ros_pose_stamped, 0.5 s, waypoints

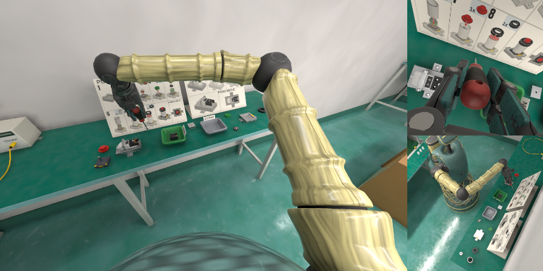R 691 231 169, 42 6 -90, 30 -95 8, 31. Head -6 41. Camera 134 -9 496, 75 -8 -66, -10 -99 0
pose: {position: {x: 0.6906, y: 0.2310, z: 0.1692}, orientation: {x: 0.963, y: 0.158, z: 0.218, w: 0.004}}
gripper: {position: 0.0310}
head: {pan: -0.105, tilt: 0.717}

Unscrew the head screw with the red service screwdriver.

pose: {position: {x: 0.6246, y: 0.2048, z: 0.0867}, orientation: {x: 0.984, y: 0.150, z: 0.092, w: 0.026}}
gripper: {position: 0.0000}
head: {pan: -0.102, tilt: 0.716}
